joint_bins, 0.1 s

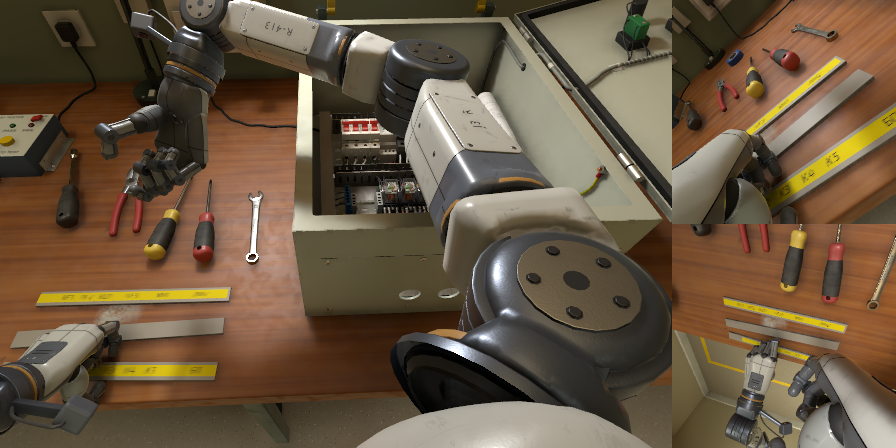R joints 81 46 -75 67 -47 89 -81, 477 -104 985, -24 97 -1, -1 -1 -100, 28, tips 16 17 107, 16 77 108, 6 44 74, -10 40 66, -21 39 60. L joints 27 30 -42 103 43 -65 -4, 438 50 737, 0 -1 -100, -68 74 -1, 20, tips 16 -23 107, 17 -71 108, 6 -44 74, -10 -40 66, -21 -39 60. Torso joints 496. Camera 91 -55 1281, 42 -45 -79, -74 -68 0

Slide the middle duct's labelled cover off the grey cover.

128 128 128 128 128 128 128 75 128 128 128 128 128 128 128 128 128 128 128 128 128 128 128 128 128 128 128 128 128 128 33 128 128 128 128 128 128 128 128 128 128 128 128 128 128 128 128
